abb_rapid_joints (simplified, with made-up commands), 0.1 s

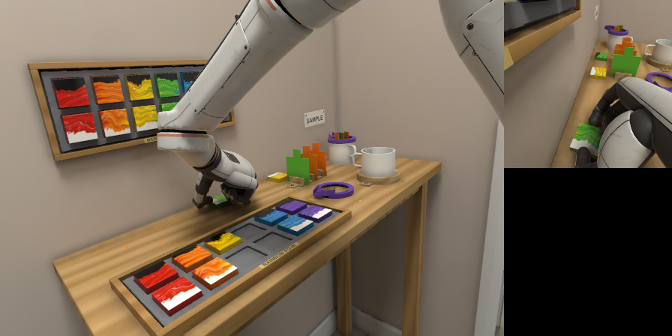R joints -22 22 100 -75 62 132, 733 96 10, 52 9 -85, 16 -99 0, 26, tips 23 33 156, 24 97 156, 9 62 104, -14 57 93, -30 55 84. Torso joints 326. Base. Camera 44 326 280, 87 -42 -26, -45 -89 -10
MoveAbsJ [-22.0,22.3,100.2,-74.9,62.0,132.0], v10, fine, tool0;
g_MoveTo 25.6;
Set_thumb [23.2,32.7,156.0];
Set_index [23.9,96.8,156.3];
Set_middle [9.1,62.3,104.2];
Set_ring [-14.1,57.0,93.0];
Set_little [-30.2,55.4,84.1];
Set_torso [325.7];
Set_base [0.0,0.0,0.0];

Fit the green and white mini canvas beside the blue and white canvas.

MoveAbsJ [-22.0,22.0,99.9,-74.7,62.3,131.4], v20, fine, tool0;
g_MoveTo 10.6;
Set_thumb [23.4,37.9,154.6];
Set_index [24.7,92.0,154.0];
Set_middle [9.1,62.3,99.9];
Set_ring [-14.1,57.0,89.6];
Set_little [-29.2,56.4,80.2];
